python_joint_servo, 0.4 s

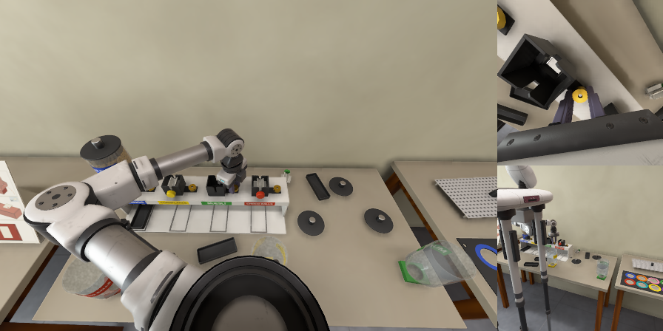R joints -68 90 98 121 94 82 -111, 652 57 151, 1 0 -100, 85 -52 1, 25. Torso joints 664. Base. Head 1 49. Camera 249 1 733, 66 1 -75, 1 -100 0
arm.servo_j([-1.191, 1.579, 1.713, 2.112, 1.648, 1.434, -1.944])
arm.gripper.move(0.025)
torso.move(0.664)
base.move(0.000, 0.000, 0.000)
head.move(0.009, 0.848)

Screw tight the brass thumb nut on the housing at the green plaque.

arm.servo_j([-1.186, 1.609, 1.728, 2.112, 1.625, 1.413, -0.969])
arm.gripper.move(0.016)
torso.move(0.663)
